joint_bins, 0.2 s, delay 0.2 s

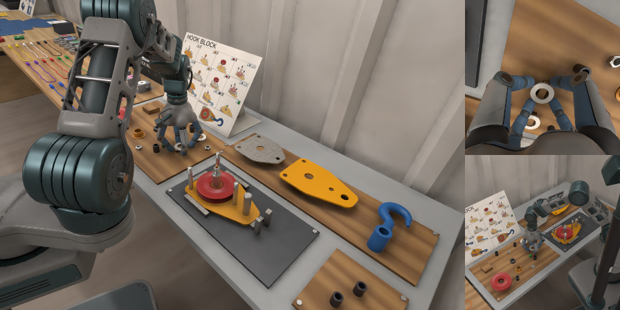R joints 32 -87 39 93 0 48 -31, 448 264 18, 0 0 -100, 7 100 0, 46, tips 0 -34 157, 33 0 157, 0 32 157, -34 0 158. Torso joints 579. Base. Camera 252 -461 540, 38 70 -60, 90 -44 5

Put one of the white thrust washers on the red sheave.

128 128 128 128 128 128 128 43 128 129 127 122 128 126 128 125 126 134 128 126 128 128 128 128
